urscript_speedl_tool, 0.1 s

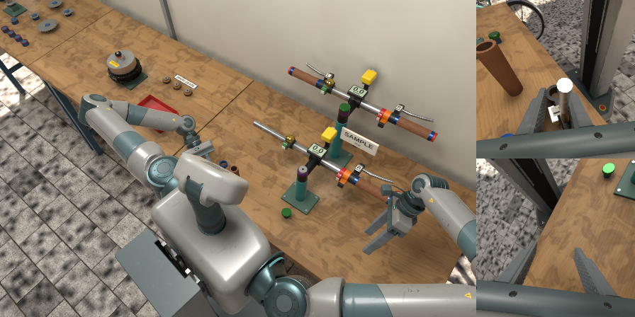R 298 1109 443, -47 86 -19, 31 36 88, 71. L -217 1261 762, 38 57 -73, -89 0 -46, 33. Base. Camera 1279, -8 82 57, 100 9 0

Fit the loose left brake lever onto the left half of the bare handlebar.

speedl(in_tool([0.000, 0.000, 0.000, 0.00, 0.00, 0.00]), a=5) # right
rq_move(113) # right
speedl(in_tool([0.075, -0.009, -0.059, 0.03, -0.02, -0.04]), a=5) # left
rq_move(209) # left
set_base([0.000, 0.000, 0.00])
